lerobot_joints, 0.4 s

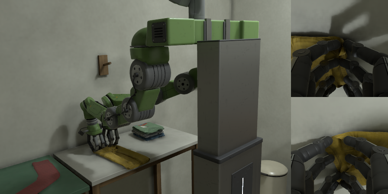R joints -22 59 -3 31 152 106 -14, 629 53 17, -5 9 -99, -100 -5 5, 17, tips 18 -19 146, 18 15 145, -18 17 146, -18 -17 146. L joints -3 32 24 42 48 -123 -131, 623 143 14, -5 -9 -100, 100 4 -5, 3, tips 18 13 144, 18 -6 142, -18 -7 142, -18 7 142. Torso joints 688. Base. Camera -649 823 579, 76 -62 -20, -64 -77 -4
{"right_j1.pos": -22.2, "right_j2.pos": 58.7, "right_j3.pos": -3.1, "right_j4.pos": 31.2, "right_j5.pos": 152.0, "right_j6.pos": 106.3, "right_j7.pos": -14.3, "right_grip.pos": 14, "right_thumb_x.pos": 18.5, "right_thumb_y.pos": -18.6, "right_thumb_z.pos": 145.8, "right_index_x.pos": 18.4, "right_index_y.pos": 14.8, "right_index_z.pos": 145.0, "right_middle_x.pos": -18.4, "right_middle_y.pos": 17.3, "right_middle_z.pos": 145.7, "right_ring_x.pos": -18.4, "right_ring_y.pos": -17.3, "right_ring_z.pos": 145.9, "left_j1.pos": -3.4, "left_j2.pos": 31.5, "left_j3.pos": 23.8, "left_j4.pos": 41.6, "left_j5.pos": 47.8, "left_j6.pos": -122.9, "left_j7.pos": -130.7, "left_grip.pos": 2, "left_thumb_x.pos": 18.1, "left_thumb_y.pos": 12.5, "left_thumb_z.pos": 143.5, "left_index_x.pos": 18.4, "left_index_y.pos": -6.4, "left_index_z.pos": 141.9, "left_middle_x.pos": -18.4, "left_middle_y.pos": -6.6, "left_middle_z.pos": 142.2, "left_ring_x.pos": -18.4, "left_ring_y.pos": 6.7, "left_ring_z.pos": 142.3, "t1.pos": 688.1, "forward.pos": 0.0, "left.pos": 0.0, "turn_left.pos": 0.0}

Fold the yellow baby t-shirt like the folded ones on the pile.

{"right_j1.pos": -22.4, "right_j2.pos": 55.4, "right_j3.pos": -1.3, "right_j4.pos": 34.3, "right_j5.pos": 150.9, "right_j6.pos": 108.9, "right_j7.pos": -15.2, "right_grip.pos": 0, "right_thumb_x.pos": 18.5, "right_thumb_y.pos": 12.1, "right_thumb_z.pos": 131.2, "right_index_x.pos": 18.4, "right_index_y.pos": -23.9, "right_index_z.pos": 122.7, "right_middle_x.pos": -18.4, "right_middle_y.pos": -23.7, "right_middle_z.pos": 122.5, "right_ring_x.pos": -18.4, "right_ring_y.pos": 23.8, "right_ring_z.pos": 122.7, "left_j1.pos": -3.4, "left_j2.pos": 29.9, "left_j3.pos": 25.0, "left_j4.pos": 42.5, "left_j5.pos": 48.6, "left_j6.pos": -123.9, "left_j7.pos": -130.0, "left_grip.pos": 0, "left_thumb_x.pos": 18.1, "left_thumb_y.pos": -9.5, "left_thumb_z.pos": 132.2, "left_index_x.pos": 18.4, "left_index_y.pos": 21.8, "left_index_z.pos": 124.5, "left_middle_x.pos": -18.4, "left_middle_y.pos": 22.2, "left_middle_z.pos": 124.7, "left_ring_x.pos": -18.4, "left_ring_y.pos": -22.5, "left_ring_z.pos": 124.1, "t1.pos": 687.7, "forward.pos": -0.2, "left.pos": 0.1, "turn_left.pos": 0.0}
